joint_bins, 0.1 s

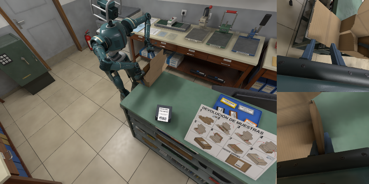R joints 94 33 -124 112 49 -59 97, 475 -138 875, 46 -1 -89, 0 -100 2, 9. L joints 67 90 -115 139 -14 -27 123, 348 247 907, 69 -38 -61, 0 -85 53, 40. Torso joints 434. Base. Camera 1019 -816 1786, -44 47 -76, 80 59 -10

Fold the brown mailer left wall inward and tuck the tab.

128 128 128 128 128 128 128 3 126 129 126 124 109 132 146 93 128 128 128 128
